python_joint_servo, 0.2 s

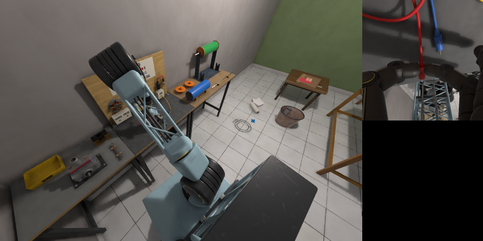R joints -15 45 -29 105 29 51 72, 648 -64 40, -21 8 -97, -24 -97 -2, 5, tips 0 -16 157, 30 95 177, 0 12 160, -30 99 175. Torso joints 531. Base. Camera 1 155 829, 52 -41 -75, -62 -78 0
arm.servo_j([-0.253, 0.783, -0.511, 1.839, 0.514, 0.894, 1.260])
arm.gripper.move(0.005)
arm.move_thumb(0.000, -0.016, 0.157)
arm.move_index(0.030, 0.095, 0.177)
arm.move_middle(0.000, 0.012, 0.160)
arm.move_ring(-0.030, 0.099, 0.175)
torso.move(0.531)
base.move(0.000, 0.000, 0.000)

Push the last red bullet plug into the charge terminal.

arm.servo_j([-0.267, 0.767, -0.506, 1.835, 0.469, 0.894, 1.207])
arm.gripper.move(0.000)
arm.move_thumb(0.000, -0.011, 0.154)
arm.move_middle(0.000, -0.001, 0.152)
